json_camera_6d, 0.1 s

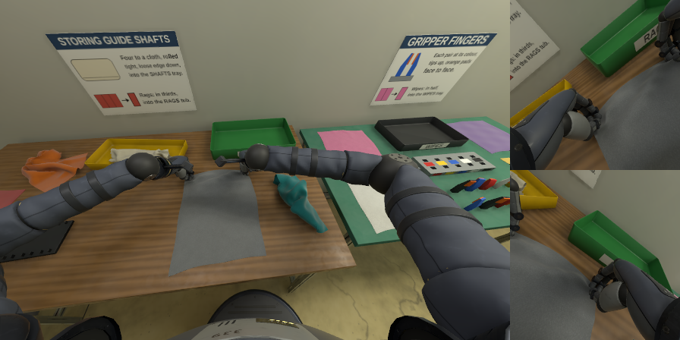R -42 9 668, -10 63 77, -18 -77 61, 0, tips 16 46 120, 21 58 124, 4 56 123, -13 56 122, -28 58 109. L -251 30 648, 8 62 78, -1 78 -62, 0, tips 16 -46 121, 22 -57 125, 4 -54 124, -12 -54 122, -28 -55 110. Base. Head 0 48. Camera 1367, 0 -67 -74
{"right": {"position": [-0.042, 0.009, 0.668], "rotation": [-0.979, 0.080, -0.187, -0.180, -0.774, 0.607], "gripper": 0.000, "thumb": [0.016, 0.046, 0.120], "index": [0.021, 0.058, 0.124], "middle": [0.004, 0.056, 0.123], "ring": [-0.013, 0.056, 0.122], "little": [-0.028, 0.058, 0.109]}, "left": {"position": [-0.251, 0.030, 0.648], "rotation": [0.996, -0.043, -0.074, -0.013, 0.784, -0.621], "gripper": 0.000, "thumb": [0.016, -0.046, 0.121], "index": [0.022, -0.057, 0.125], "middle": [0.004, -0.054, 0.124], "ring": [-0.012, -0.054, 0.122], "little": [-0.028, -0.055, 0.110]}, "base": [0.000, 0.000, 0.000], "head": [-0.001, 0.838]}

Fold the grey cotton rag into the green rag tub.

{"right": {"position": [-0.042, 0.009, 0.668], "rotation": [-0.979, 0.081, -0.186, -0.180, -0.771, 0.611], "gripper": 0.000, "thumb": [0.018, 0.065, 0.111], "index": [0.020, 0.043, 0.119], "middle": [0.005, 0.052, 0.122], "ring": [-0.013, 0.054, 0.122], "little": [-0.028, 0.056, 0.109]}, "left": {"position": [-0.251, 0.029, 0.648], "rotation": [0.996, -0.043, -0.075, -0.013, 0.782, -0.623], "gripper": 0.000, "thumb": [0.015, -0.043, 0.125], "index": [0.021, -0.053, 0.126], "middle": [0.004, -0.052, 0.125], "ring": [-0.012, -0.048, 0.122], "little": [-0.027, -0.049, 0.109]}, "base": [0.000, 0.000, -0.001], "head": [0.000, 0.837]}
